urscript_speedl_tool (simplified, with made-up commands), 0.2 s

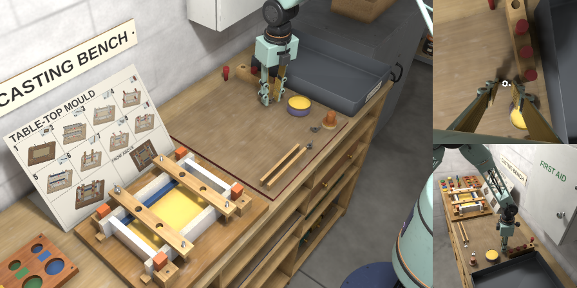R 194 952 1223, 0 100 0, 88 0 47, 37. Camera 996, 0 70 72, 100 0 0

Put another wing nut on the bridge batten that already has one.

speedl(in_tool([0.000, 0.000, -0.029, 0.00, 0.00, 0.00]), a=5)
rq_move(208)
